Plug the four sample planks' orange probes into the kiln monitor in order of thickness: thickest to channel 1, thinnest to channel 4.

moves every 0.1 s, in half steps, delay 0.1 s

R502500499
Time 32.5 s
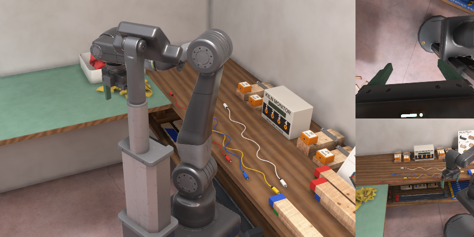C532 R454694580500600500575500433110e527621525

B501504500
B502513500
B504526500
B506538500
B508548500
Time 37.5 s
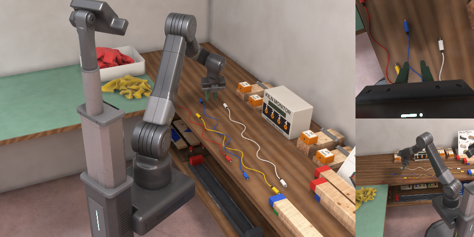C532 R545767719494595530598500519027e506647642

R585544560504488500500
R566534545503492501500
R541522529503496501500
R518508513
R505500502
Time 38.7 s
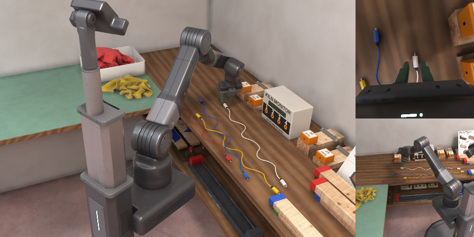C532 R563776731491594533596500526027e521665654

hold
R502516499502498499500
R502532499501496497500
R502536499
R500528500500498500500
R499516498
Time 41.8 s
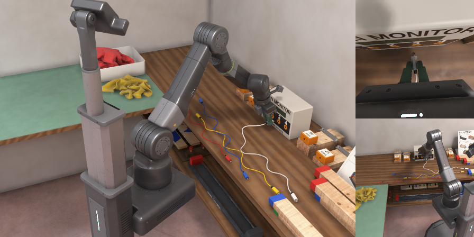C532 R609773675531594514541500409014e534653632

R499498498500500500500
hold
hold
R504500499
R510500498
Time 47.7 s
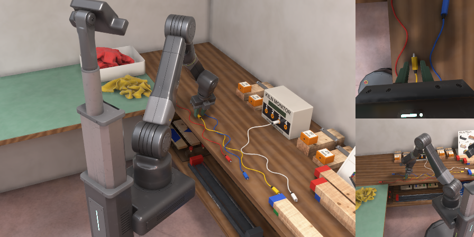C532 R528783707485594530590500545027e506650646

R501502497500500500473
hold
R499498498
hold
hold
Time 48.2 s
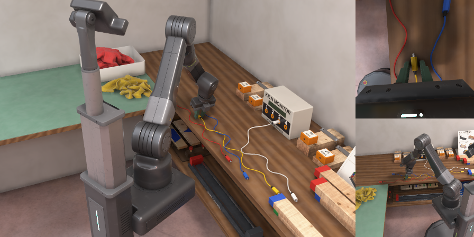C532 R528784707485594530590500545015e506651647

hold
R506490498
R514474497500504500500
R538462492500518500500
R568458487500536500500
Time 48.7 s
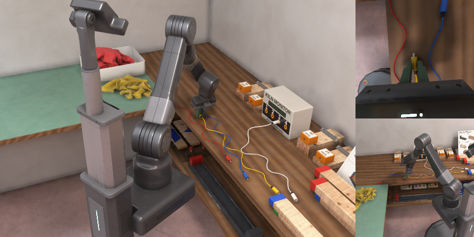C532 R529783707485594530590500544014e506649645

R586464485502550499500
R584474485502556499500
R578482486500558500500
R574486487500560500500
R572490488500560500500
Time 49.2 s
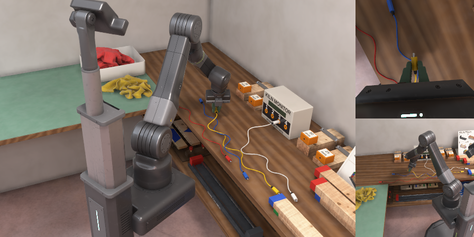C532 R551774703500594534600500499014e511646639

R571492490499558498500
R571492490499558498500
R571492490502560499500
R573496490502560499500
R577498490500560500500
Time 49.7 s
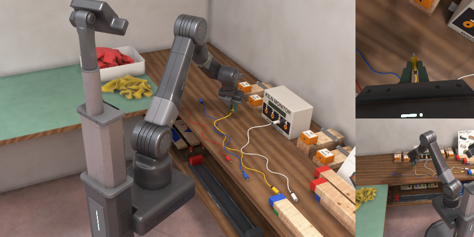C532 R571771700518594529584500446014e516648639

R586498491500558500500
R593502491499556498500
R583506494499544498500
R558510501502526499500
R531508503502512499500
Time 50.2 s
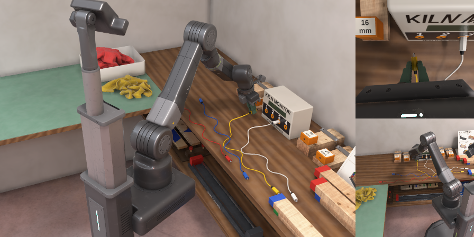C532 R594772698530594515546500411014e526656642

R511502500
hold
R497498499500500500500
hold
R504500500499500503500
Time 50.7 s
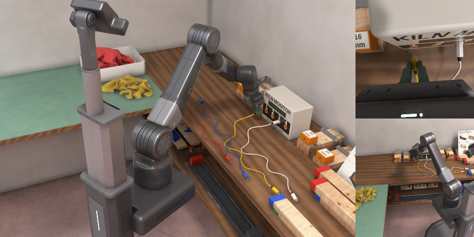C532 R599773699531594514541500409014e528658644

R516500503497500508500
R520500503497500508500
R516500503498500505500
R513496506
R515496507
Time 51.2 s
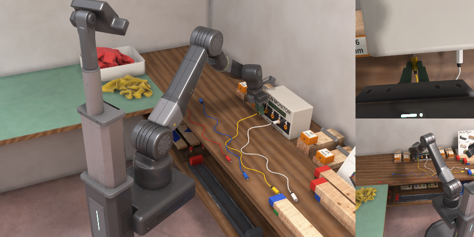C532 R602774699526596512541500409014e531661644

R521498509
R523500510
R519500510
R514500508
R508500505
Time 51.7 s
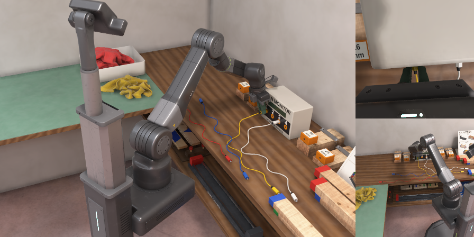C532 R604774700525596511541499409014e533664646

R500500500503500497500
R497500497
hold
R497498497
hold
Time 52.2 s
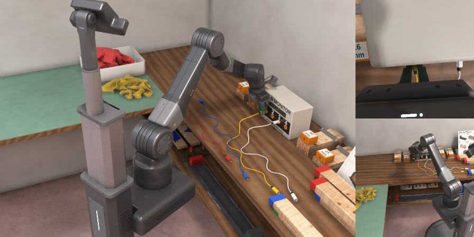C532 R604774700526596512541500409014e532663645

hold
R497498499500500500513
hold
hold
hold
R499498498
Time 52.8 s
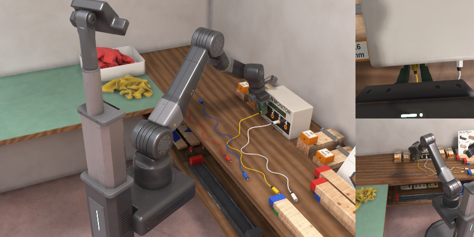C532 R604774700527596512541500409027e532662645

hold
R493490498
R484476502500498500500
R460466513500488500500
R428468529500474500500
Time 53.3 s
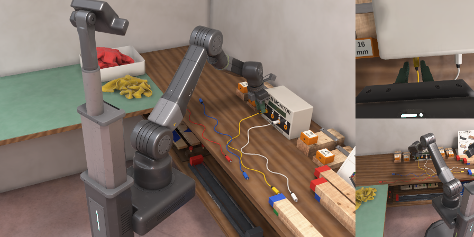C532 R602771701526596512543500410027e530661644

R409478543501462497500
R407492548501454497500
R411502548502450499500
R418506550502448499500
R421508547502446499500
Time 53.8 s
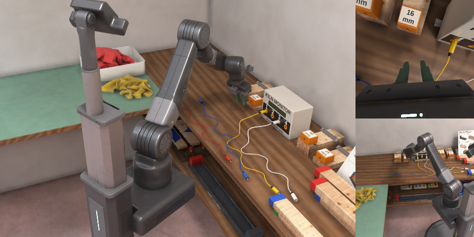C532 R578767714521595523575500434027e519654645

R423510546502446499500
R425510545502446499500
R424512548503446501500
R424514548503446501500
R420514549503446501500
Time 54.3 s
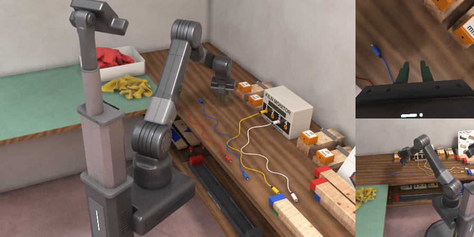C532 R559771726509595531597500475027e512656650

R417516553503450501500
R414516554502454499500
R423514546502462499500
R444510532501476502500
R468504518501488502500
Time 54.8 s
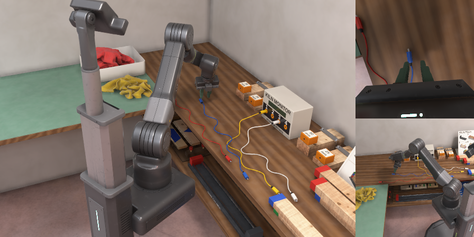C532 R535776742493594533598500522027e505662658

R487500505
hold
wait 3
R501498497
R503498497
hold
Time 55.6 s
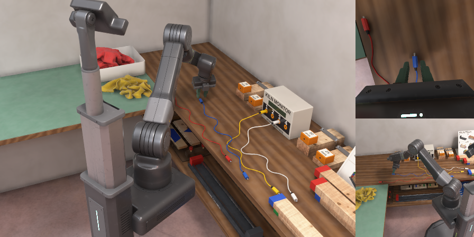C532 R533776744491594533597500525027e503663660

hold
hold
R499514498502498499500
R499532498
R499536498500498500500
R501528497
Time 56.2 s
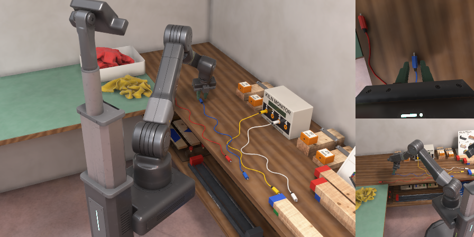C532 R533780744491594533597500526027e504665661

R501514497
R499504498500500500473
R499500498
hold
hold
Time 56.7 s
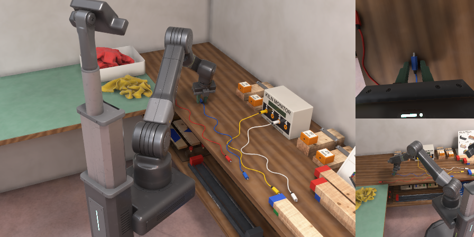C532 R533784744491594533596500526027e504667663

hold
hold
R501494497
R509480495500504500500
R520464490500510500500
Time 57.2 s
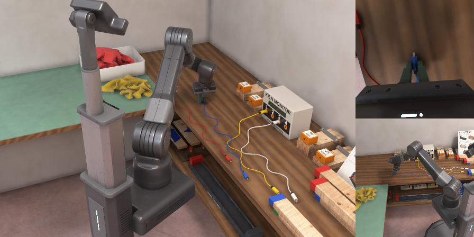C532 R533784744491594533597500526014e504667662

R542458482500528500500
R565460475500546500500
R571472473500556500500
R567482475502558499500
R563492474502558499500
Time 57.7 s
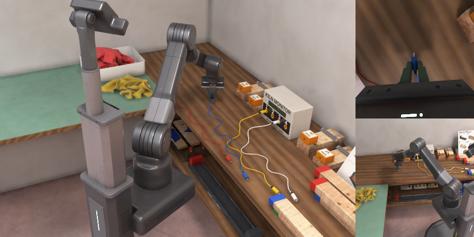C532 R548775738504594534599500489014e507661657

R562494477500560500500
R562496477500560500500
R561498479499558498500
R562502479499558498500
R567506479500560500500
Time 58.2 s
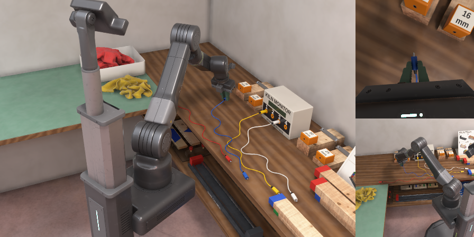C532 R565774733521594526578500438014e511662656

R576508480502558499500
R579510483502554499500
R564512489500538500500
R542510497500520500500
R521502499
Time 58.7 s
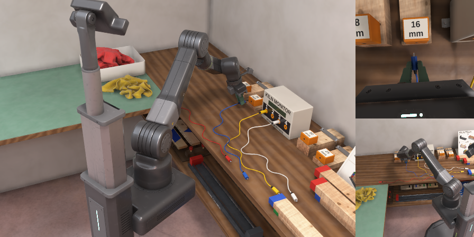C532 R584777729531594514543500410014e519670659

R506500498
hold
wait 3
R497498499
hold
hold
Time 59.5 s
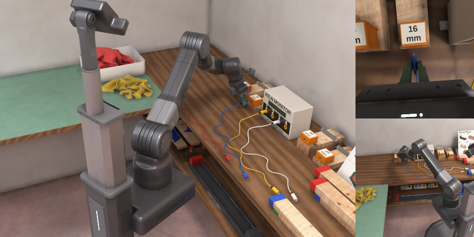C532 R585778729531594514541500409014e520671659

hold
R509498501
R518498502
R518500502
R514498503
R517498504
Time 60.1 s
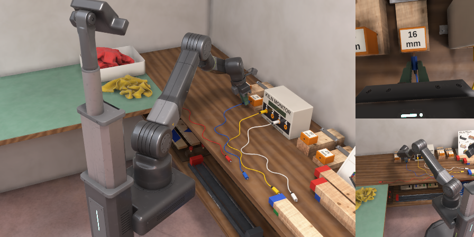C532 R588778730531594514541500409014e522673660

R519498506
R523498510
R521498511
R515498507
R511498507503500497500
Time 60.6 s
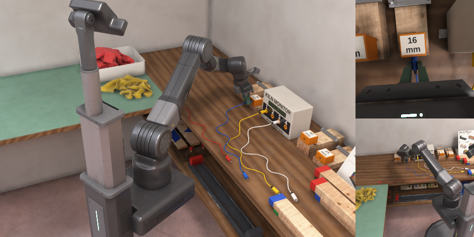C532 R591778730530595512541499409014e523676661

R503500503
R496498500
R495498498
hold
hold
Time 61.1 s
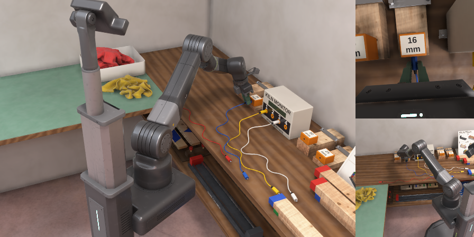C532 R591778730531594514541500409014e523675660

R497498497500500500513
hold
hold
hold
hold
hold
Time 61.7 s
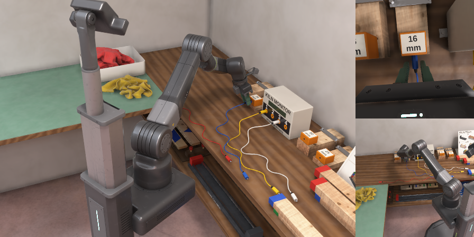C532 R590778730531594514541499409027e523675660

R492492497
R479478495500498500500
R451468499500490500500
R417466506500476500500
R394472514500462500500
R391482522500456500500
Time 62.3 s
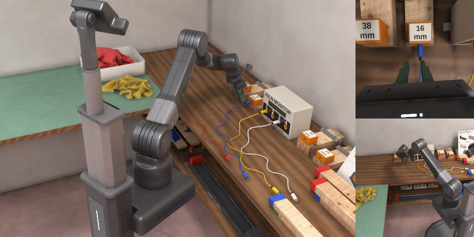C532 R579772731530594516549499413027e516667658

R397492528501452502500
R401496531501448502500
R405500532500446500500
R408500533500446500500
R408504533501446502500
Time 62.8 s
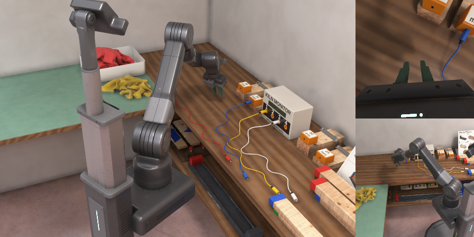C532 R551770740519594528583499445027e504660657

R408506535501446502500
R411506536500446500500
R410506538500446500500
R407508537501446502500
R405510538501448502500
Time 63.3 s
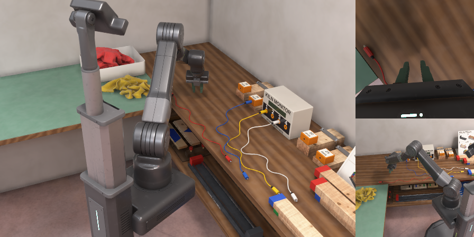C532 R525772750503594534600499494027e495662661

R402510539500452500500
R397512539500456500500
R409510532500464500500
R436506522501478502500
R464502512501488502500
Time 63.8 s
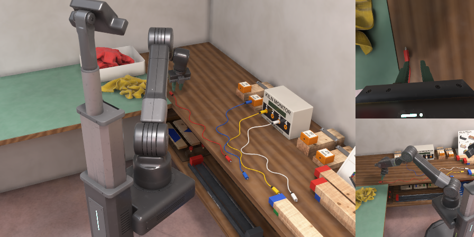C532 R499776762488594531593500537027e485670667

R485500501
hold
hold
hold
hold
R501498497
